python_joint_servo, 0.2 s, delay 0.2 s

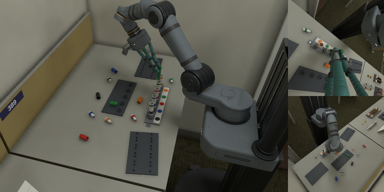R joints 11 20 41 78 -52 118 31, 413 -219 925, -59 11 -80, -79 12 60, 17. Torso joints 673. Base. Camera 223 851 1705, 17 -73 -66, -97 -26 3
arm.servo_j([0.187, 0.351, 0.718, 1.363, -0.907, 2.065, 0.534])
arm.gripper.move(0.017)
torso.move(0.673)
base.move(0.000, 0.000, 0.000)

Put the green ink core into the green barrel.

arm.servo_j([0.185, 0.337, 0.746, 1.350, -0.934, 2.094, 0.551])
arm.gripper.move(0.013)
